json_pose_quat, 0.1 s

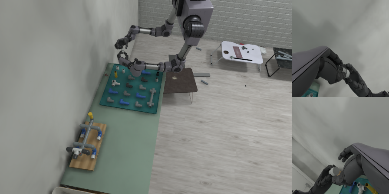R 536 -44 293, -3 100 0, 99 3 14, 54, tips 15 12 125, 24 81 126, 5 82 125, -11 40 66, -27 37 60. L 533 22 291, 2 -100 -1, -99 -2 -14, 12, tips 15 -32 124, 22 -60 126, 5 -59 125, -12 -43 56, -28 -40 51. Base. Camera 497 1283 1428, -8 -57 -82, -99 10 3
{"right": {"position": [0.536, -0.044, 0.293], "rotation": [0.471, -0.457, -0.540, -0.526], "gripper": 0.054, "thumb": [0.015, 0.012, 0.125], "index": [0.024, 0.081, 0.126], "middle": [0.005, 0.082, 0.125], "ring": [-0.011, 0.040, 0.066], "little": [-0.027, 0.037, 0.060]}, "left": {"position": [0.533, 0.022, 0.291], "rotation": [0.455, 0.470, -0.532, 0.537], "gripper": 0.012, "thumb": [0.015, -0.032, 0.124], "index": [0.022, -0.060, 0.126], "middle": [0.005, -0.059, 0.125], "ring": [-0.012, -0.043, 0.056], "little": [-0.028, -0.040, 0.051]}, "base": [0.000, 0.000, 0.000]}

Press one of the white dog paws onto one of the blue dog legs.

{"right": {"position": [0.537, -0.043, 0.293], "rotation": [0.471, -0.457, -0.541, -0.525], "gripper": 0.055, "middle": [0.005, 0.081, 0.125], "little": [-0.027, 0.038, 0.059]}, "left": {"position": [0.534, 0.022, 0.292], "rotation": [0.456, 0.472, -0.528, 0.539], "gripper": 0.000, "thumb": [0.017, -0.053, 0.117], "index": [0.021, -0.047, 0.121], "middle": [0.005, -0.048, 0.120], "ring": [-0.012, -0.042, 0.056], "little": [-0.027, -0.040, 0.051]}}
